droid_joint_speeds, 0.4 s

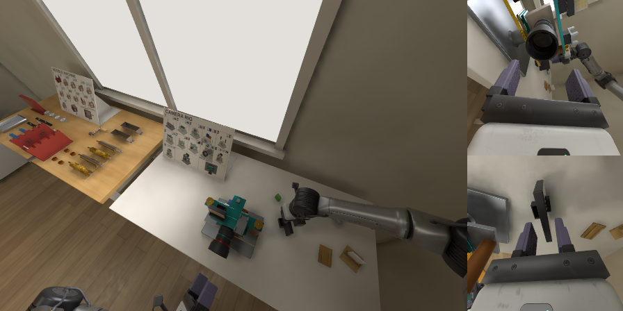R joints 81 41 -114 109 -108 65 61, 448 -191 114, 0 0 -100, 21 -98 0, 34. L joints 7 44 -100 129 -89 -77 -25, 191 94 140, 94 -34 -4, -14 -48 87, 82. Torso joints 458. Base. Camera 233 12 779, 59 9 -80, 16 -99 0

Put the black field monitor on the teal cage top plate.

[-0.10, -0.04, -0.02, -0.09, -0.07, -0.07, -0.01, 0.63, 0.00, 0.00, 0.00, 0.00, 0.00, 0.00, 0.00, 0.13, 0.000, 0.000, 0.000, 0.000]
